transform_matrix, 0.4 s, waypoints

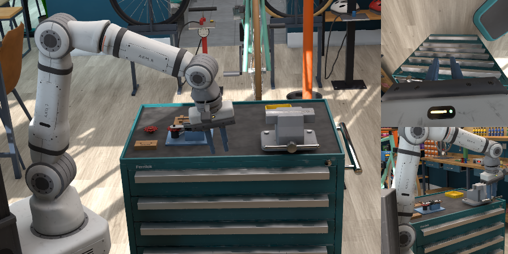R 364 -361 151, 20 0 -98, -73 66 -15, 24. Base. Camera -640 -1465 856, 58 71 -40, 75 -66 -6
matrix: -0.650 -0.733 0.200 0.364 -0.748 0.664 -0.001 -0.361 -0.132 -0.150 -0.980 0.151; gripper: 0.024
base: 0.000 0.000 0.000

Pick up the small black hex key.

matrix: -0.270 -0.919 0.286 0.460 -0.952 0.300 0.067 -0.282 -0.147 -0.254 -0.956 0.154; gripper: 0.013
